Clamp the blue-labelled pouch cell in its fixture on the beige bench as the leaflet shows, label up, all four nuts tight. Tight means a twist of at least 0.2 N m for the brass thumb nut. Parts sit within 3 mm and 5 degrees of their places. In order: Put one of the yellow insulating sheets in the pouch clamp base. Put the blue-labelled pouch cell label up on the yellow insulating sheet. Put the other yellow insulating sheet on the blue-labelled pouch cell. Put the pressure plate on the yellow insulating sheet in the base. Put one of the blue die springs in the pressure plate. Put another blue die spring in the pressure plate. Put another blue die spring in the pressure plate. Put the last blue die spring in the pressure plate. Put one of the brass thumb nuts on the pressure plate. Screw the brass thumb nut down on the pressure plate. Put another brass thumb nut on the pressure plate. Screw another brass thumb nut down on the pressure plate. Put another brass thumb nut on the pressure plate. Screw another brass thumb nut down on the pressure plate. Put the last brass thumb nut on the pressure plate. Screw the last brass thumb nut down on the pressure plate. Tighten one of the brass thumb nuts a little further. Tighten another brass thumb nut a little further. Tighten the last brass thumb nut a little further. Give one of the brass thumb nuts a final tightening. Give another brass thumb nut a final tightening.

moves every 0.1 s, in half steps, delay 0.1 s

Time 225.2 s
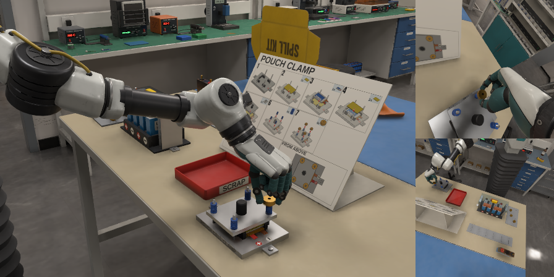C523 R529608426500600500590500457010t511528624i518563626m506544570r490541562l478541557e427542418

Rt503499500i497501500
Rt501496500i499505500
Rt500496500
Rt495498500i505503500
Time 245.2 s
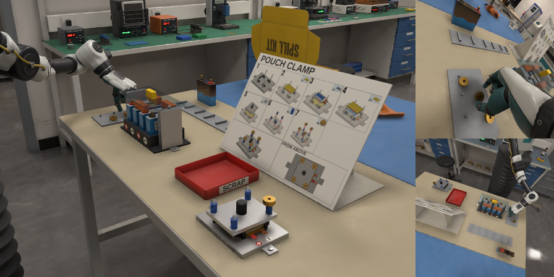C523 R430615596501600500599499483024t515520625i515574626m506544574r490540566l479539559e369560528

R496468498
hold
hold
hold
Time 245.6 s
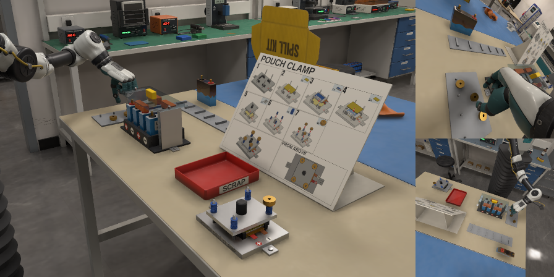C523 R429610596501600500599499483024t515520625i515574626m506544574r490540566l479539559e368560528

R500512500500500502500
R500530500
R500536500
R500536500
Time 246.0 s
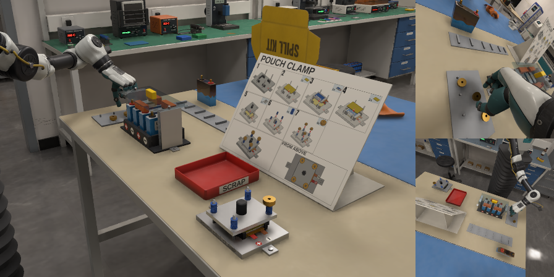C523 R430615596500600500599500483024t515520625i515574626m506544574r490540566l479539559e370559528

R500530500
R498524498
R496512498
hold
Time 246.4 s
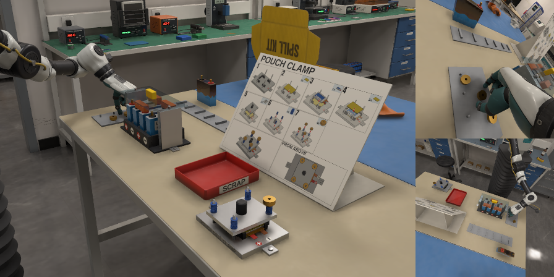C523 R430621596500600500599500483024t515520625i515574626m506544574r490540566l479539559e371558529

hold
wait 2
R498472500
R498448500
R496440498500502500500
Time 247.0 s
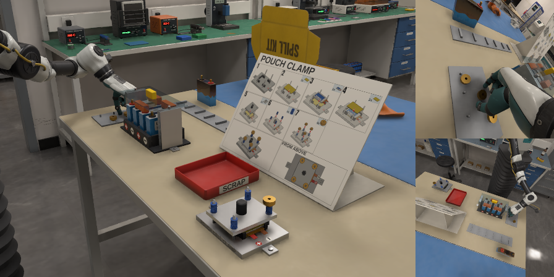C523 R430618596500600500599500483024t515520625i515574626m506544574r490540566l479539559e370559528

R494450496
R496468498
hold
hold
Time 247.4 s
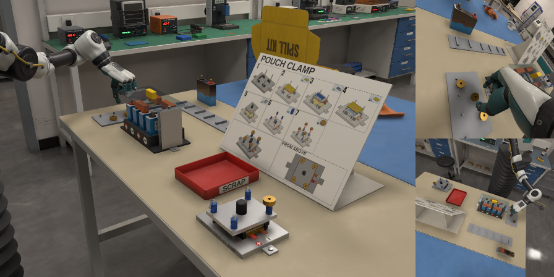C523 R429610596500600500598501482024t515520625i515574626m506544574r490540566l479539559e369559528

hold
R500514500
R500530498
R500536498
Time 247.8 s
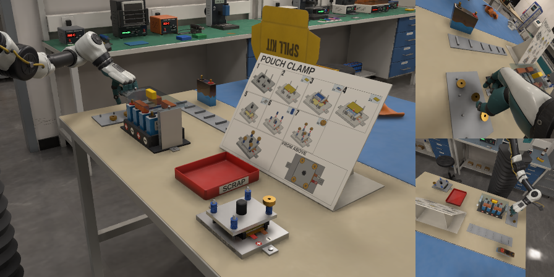C523 R430613596499600500598500482024t515520625i515574626m506544574r490540566l479539559e370559528

R500534498500500498500
R498530498
R498524498
R498512500
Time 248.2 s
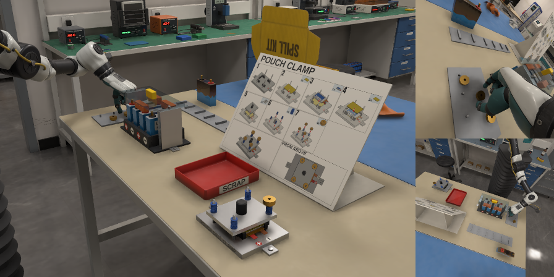C523 R430621596500600500598500482024t515520625i515574626m506544574r490540566l479539559e371558529

hold
hold
hold
R496472498
R496448498
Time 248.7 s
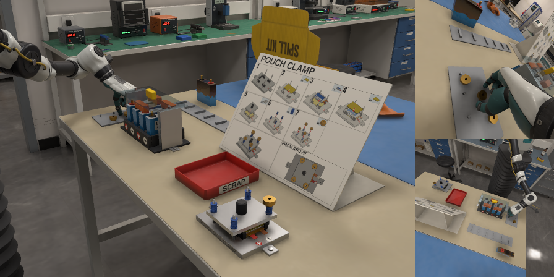C523 R430621596500600500598500482024t515520625i515574626m506544574r490540566l479539559e370558529

R496442498
R494452498
R496470498
R498486500
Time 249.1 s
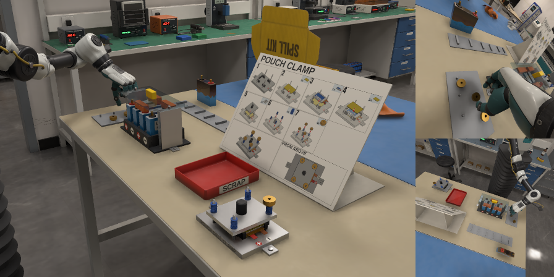C523 R429611596500600500598500482024t515520625i515574626m506544574r490540566l479539559e369559528

hold
hold
R498512498
R500528498
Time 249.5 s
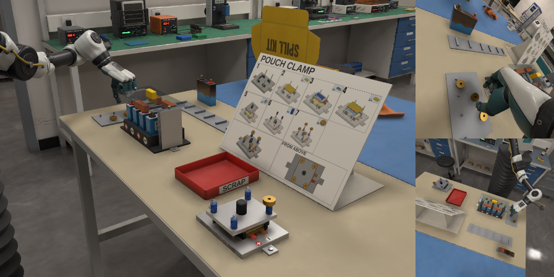C523 R430610596500600500598500482024t515520625i515574626m506544574r490540566l479539559e369559528

R500536496
R500534498
R498530498
R498522498
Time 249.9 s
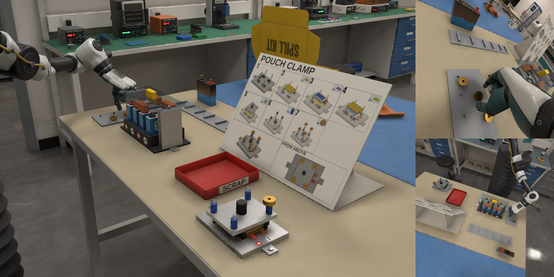C523 R430618596500600500598500482024t515520625i515574626m506544574r490540566l479539559e370558529

R496512498
hold
hold
hold
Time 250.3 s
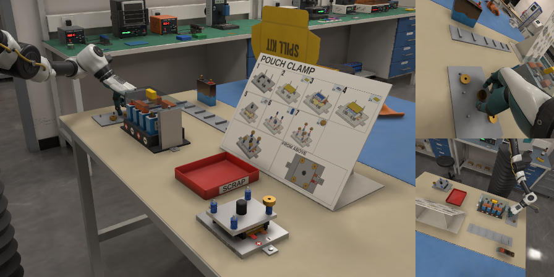C523 R430621596500600500598500482024t515520625i515574626m506544574r490540566l479539559e371558529

hold
Rt500507500i500493500
hold
Rt500507500i500493500
Rt500506500i500493500
Rt500505500i500493500
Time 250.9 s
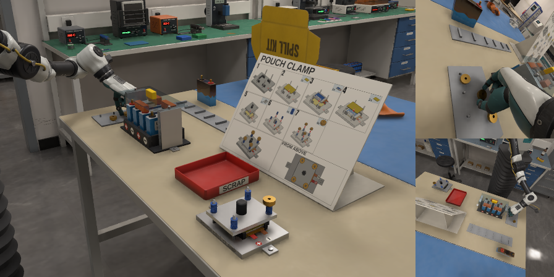C523 R430621596500600500598500482014t515527625i515567626m506544574r490540566l479539559e370558529

Rt500502500
Rt501504498i501494498
Rt501509497i502490496m500500497r500500497l500500498
R498492500t501510497
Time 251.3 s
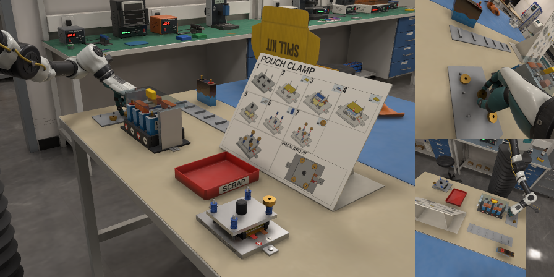C523 R430621596500600500598500482011t515527625i515564626m506544574r490540566l479539559e370558529

R498472500t501511498m500500497r500500497l501500497
R498444500i501491498m500500497r500500497
R502412496m500500497r500500497l501501498
R507388487m500500497r500500497l500500498
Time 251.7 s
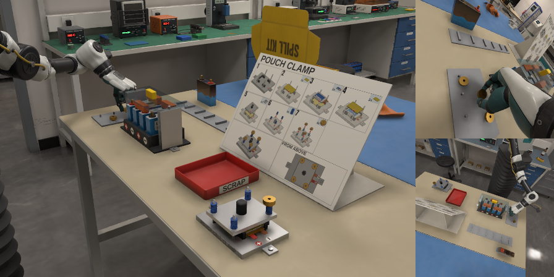C523 R430614596500600500598500482011t515528625i516564626m507544570r490540562l479539556e369559528

R524380472500498500500
R540390453500496500500m500500497r500500497l500500498
R559412435498496500500
R570430422498496500500
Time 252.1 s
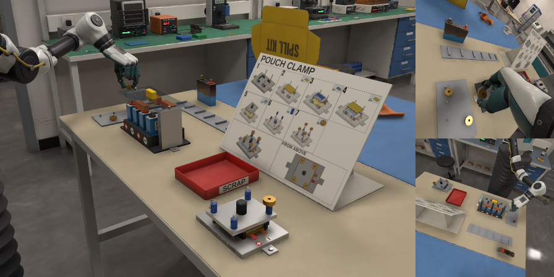C523 R437590589500600501599500484010t515528625i515564626m507544567r491540559l479540554e373562525

R577446411m500500497r499501498l500501498
R577460406500502500500
R572474400498510500500
R570484396498518500500m500501499r500502499l500501499
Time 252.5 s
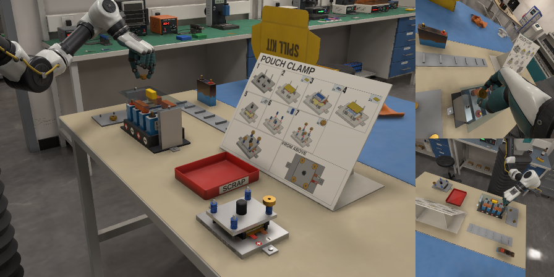C523 R454581569500600500599500484010t515528625i515564626m507544563r490541557l478541552e387567514

R566496394500522500500
R564506393500526500500
R561512389500530500500
R557516387500534500500
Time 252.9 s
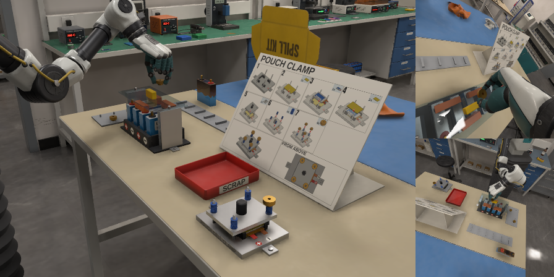C523 R466581549499600500595501470011t515528625i515564626m507545563r490542556l478542551e397569502

R553522385498536500500
R551524388498536500500
R549526388500536498500
R545526386500538498500
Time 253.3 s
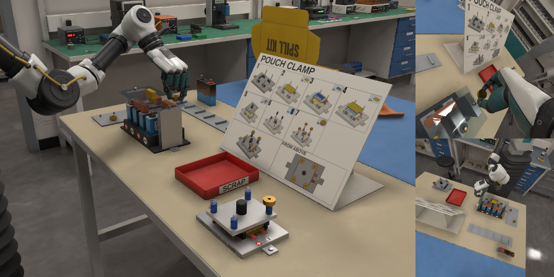C523 R480587522499600500582501443011t515528625i515564626m507545563r490542556l478542551e411567477

R543524384500540500500
R541520382500540500500
R536518381500542500500
R532516377500544500500
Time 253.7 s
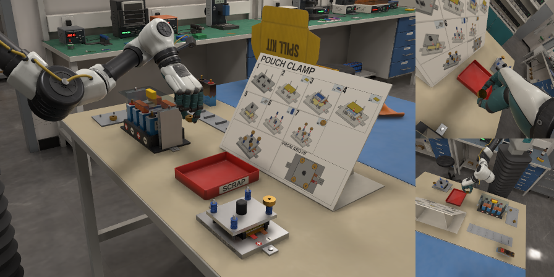C523 R490593497500600501562501422011t515528625i515564626m507545563r490542556l478542551e419559456

R528514377500546500500
R524510378498546500500
R520506376498548500500
R516504374500550500500
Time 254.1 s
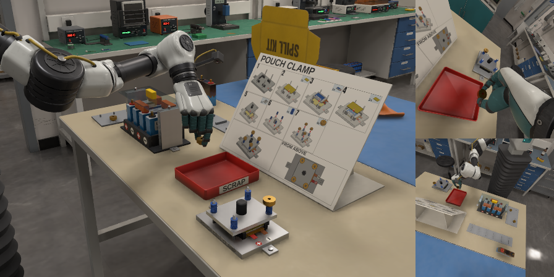C523 R496597470499600500532500405011t515528625i515564626m507545563r490542556l478542551e425544440

R512502375500552500500
R510500375500554500500
R508502377500556500500
R505508387500552500500
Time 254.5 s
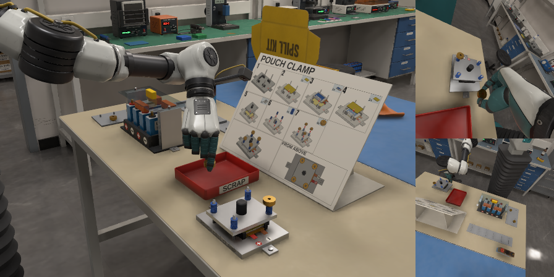C523 R499599446500600501498501400011t515528625i515564626m507545563r490542556l478542551e428532434

R500520422498538500500
R495526460498520500500
R491518489
R492504501498500500500
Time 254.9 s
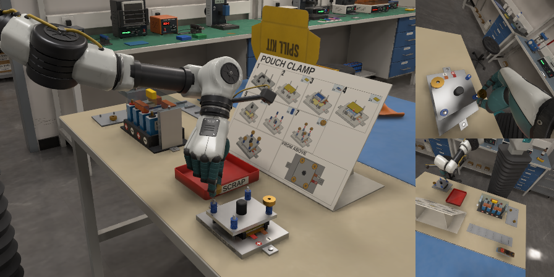C523 R501604428500600501469501405011t515529625i515564626m507545563r490542556l478542551e428539441

hold
hold
hold
hold
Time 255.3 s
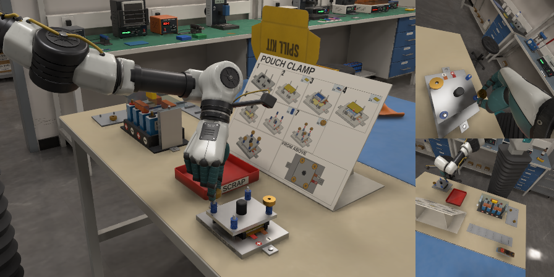C523 R501604428500600500470500405011t515528625i515564626m507545563r490542556l478542551e428539442

R492494503
R488492503
hold
hold
hold
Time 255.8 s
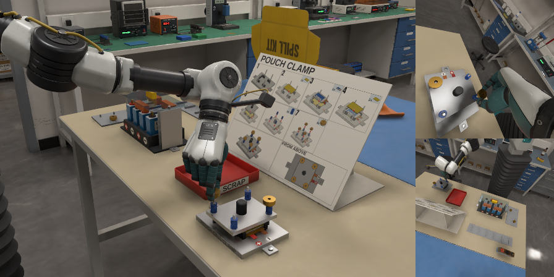C523 R500604428500600500470500405011t515528625i515564626m507545563r490542556l478542551e428538440

hold
R494498502
R494500504
R494502504
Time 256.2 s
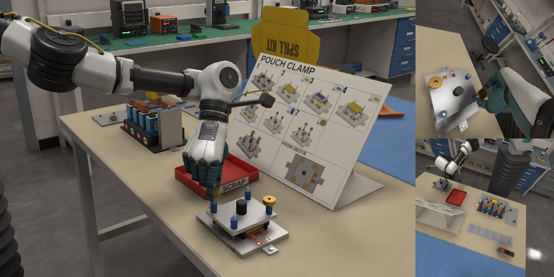C523 R501604429500600500470500405011t515528625i515564626m507545563r490542556l478542551e428539441

R494504502
R494506500
R494504500
R492504501
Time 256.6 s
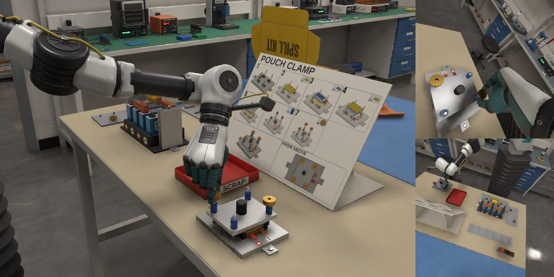C523 R501607429500600500470500405011t515528625i515564626m507545563r490542556l478542551e428541443

R492502501
hold
R494496500
hold
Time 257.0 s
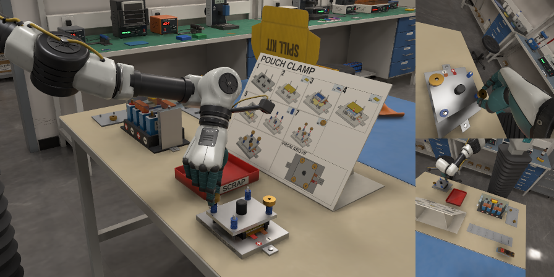C523 R501607429500600500470500405011t515529625i515564626m507545563r490542556l478542551e428542444

hold
Rt501507498i501493498m500500501r500500501l500500501
Rt500498500i500503500m500500502r500499502
Rt500495500i501505500m500500503l500499502
Rt495497500i505504500r500499502
R494496500t489500500i511499500m500500502r500500502l501499502
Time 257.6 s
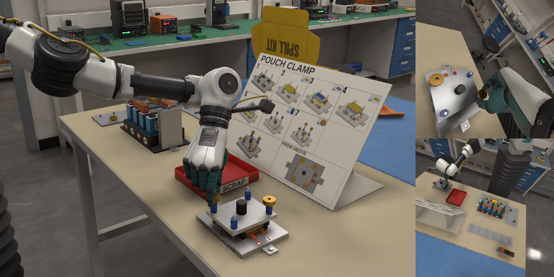C523 R501608429500600500470500405016t515526625i516567626m507545565r490541558l478541552e428542444

Rt485505500i514494500m500500502r500500502
Rt487507500i511493500r500500502l501500502
Rt495509500i504492500m500500502
Rt503510500i497491499r500500501
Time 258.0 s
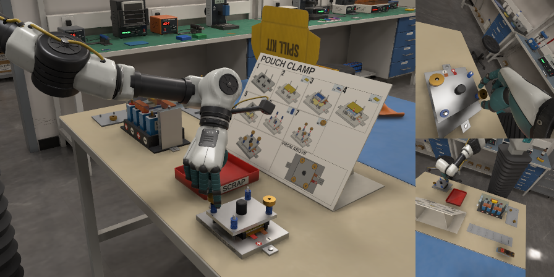C523 R501608429500600500470500405009t498530625i531562626m507545567r490541560l479540554e428542444

Rt509511499i494489497
Rt510506500i495492498r500500501
Ri495493498
Rt510505499i495494497l500500501
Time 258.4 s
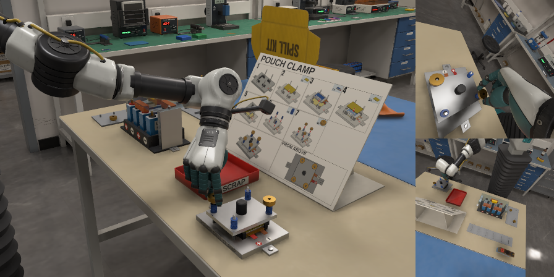C523 R501608429500600500470500405002t502535625i529558626m507545568r490541561l479540555e428542444

Rt510505499i494494497m500500501
Rt511506498i494494497
Rt511507498i493493497
Rt511508497i493492497
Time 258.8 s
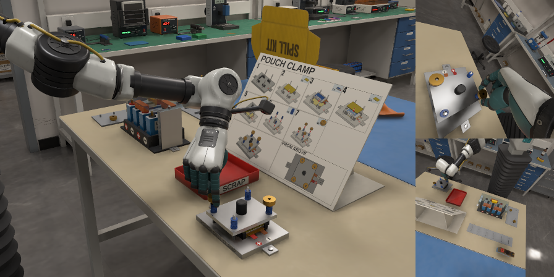C523 R501608429500600500470500405007t506531625i523562626m507545569r490541562l478540556e428542444

Rt510509497i494491497
Rt509510497
Rt505500500i498501500
Rt503497500i499503500
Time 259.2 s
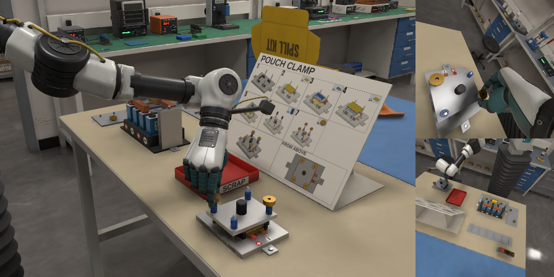C523 R501608429500600500470500405011t514528625i515564626m507545569r490541562l478540556e428542444

Rt502496500i499505500
Rt498497500i502503500
Rt491499500i508501500
Rt485504500i514496500
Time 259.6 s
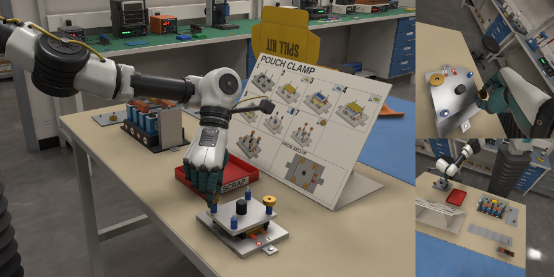C523 R501608429500600500470500405017t515525625i516568626m507545569r490541562l478540556e428542444

Rt484508500i514493500
Rt491509500i508492500
Rt500510500i500491499
Rt507511499i495490498
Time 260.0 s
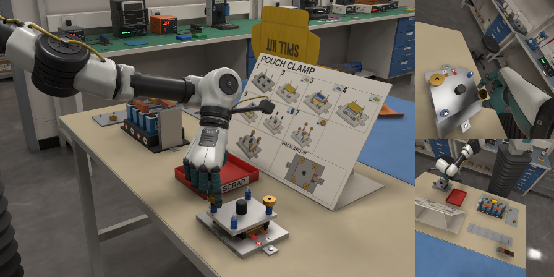C523 R501608429500600500470500405006t498532625i531561626m507545569r490541562l478540556e428542444

Rt509510499i494490497
Rt509506500i495493498
Rt509505499
Rt510505499i495494497
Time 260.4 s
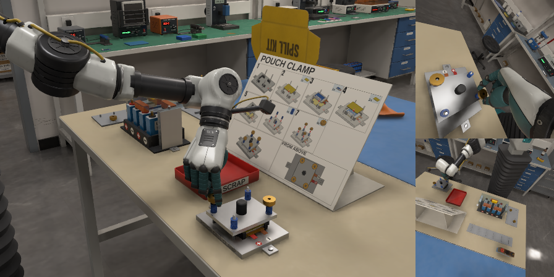C523 R501608429500600500470500405002t502534625i528559626m507545569r490541562l478540556e428542444

Rt511505498i494494497
Rt511506498i493494497
Rt511507498i493493497
Rt511509497i494492497
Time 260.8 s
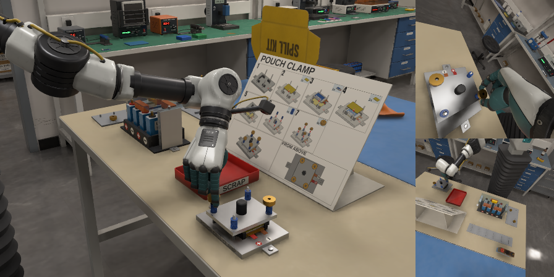C523 R501608429500600500470500405008t507531625i523562626m507545569r490541562l478540556e428542444

Rt510510497i496491497
hold
Rt503498500i498502500
Rt502496500i499505500
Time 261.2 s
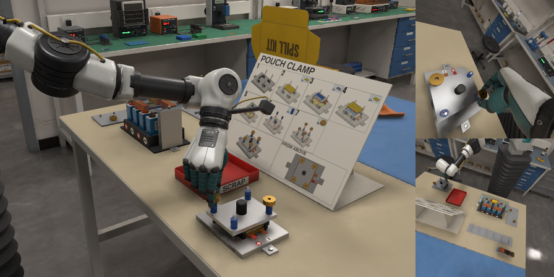C523 R501608429500600500470500405011t515528625i515564626m507545569r490541562l478540556e428542444

Rt500496500
Rt494498500i505502500
Rt487502500i512498500
Rt484506500i515494500
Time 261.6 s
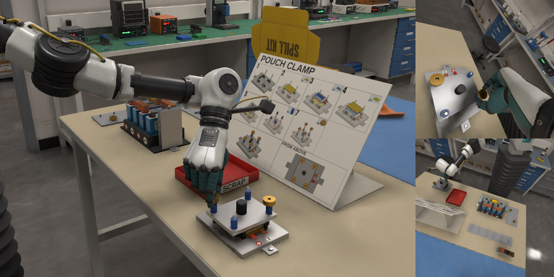C523 R501608429500600500470500405017t512524625i518568626m507545569r490541562l478540556e428542444

Rt488508500i511492500
Rt497509499i504492499
Rt505511499i497490498
Rt509511499i494490497
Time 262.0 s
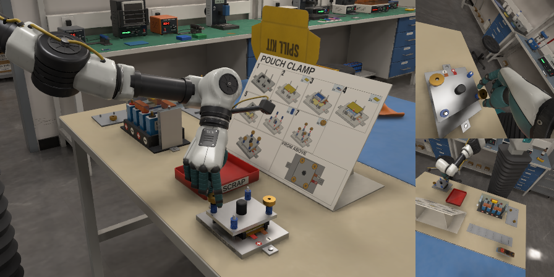C523 R501608429500600500470500405003t499534625i530559626m507545569r490541562l478540556e428542444

Rt509506500i495493498
Rt509505500i495494498
Rt510505499i495494498
Rt510505499i494494498
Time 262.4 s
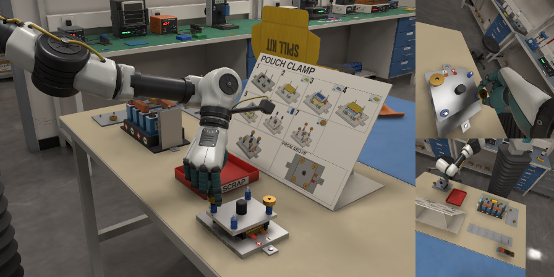C523 R501608429500600500470500405003t503534625i527559626m507545569r490541562l478540556e428542444

Rt511506498i494494497
Rt511507498i493493497
Rt511508497i494492497
Rt510509497i495491497
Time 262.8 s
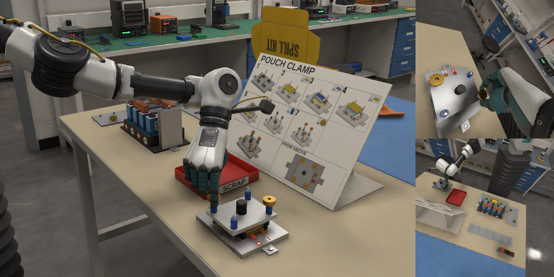C523 R501608429500600500470500405009t509529625i520563626m507545569r490541562l478540556e428542444

Rt509510497
Rt504500500i498501500
Rt503497500i499504500
Rt501496500i499505500
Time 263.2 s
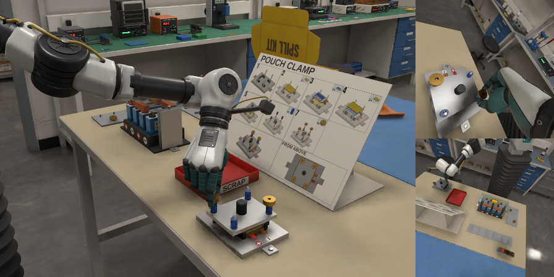C523 R501608429500600500470500405012t515527625i515565626m507545569r490541562l478540556e428542444

Rt497497500i503503500
Rt489500500i509500500
Rt484505500i514495500
Rt485508500i513493500
